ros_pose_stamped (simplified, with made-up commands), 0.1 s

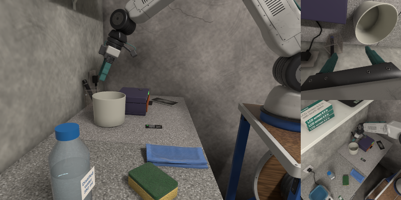R 943 -21 953, 35 17 -92, -47 88 -2, 86. Camera 603 682 1079, 18 -94 -28, -98 -20 4
pose: {position: {x: 0.9430, y: -0.0211, z: 0.9529}, orientation: {x: -0.241, y: 0.950, z: 0.038, w: 0.193}}
gripper: {position: 0.0856}

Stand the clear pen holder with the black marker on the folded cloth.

pose: {position: {x: 0.9791, y: -0.0524, z: 0.9505}, orientation: {x: -0.251, y: 0.944, z: 0.054, w: 0.209}}
